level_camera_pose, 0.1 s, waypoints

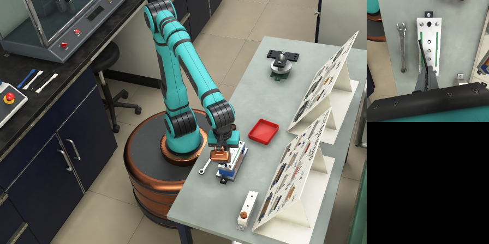R 2 1275 1113, 3 100 4, 98 -2 -20, 4. Camera 1370, -9 69 72, 99 13 0
R500819528503600504598498480004

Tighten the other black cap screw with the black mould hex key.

R502819528504600503586498448000
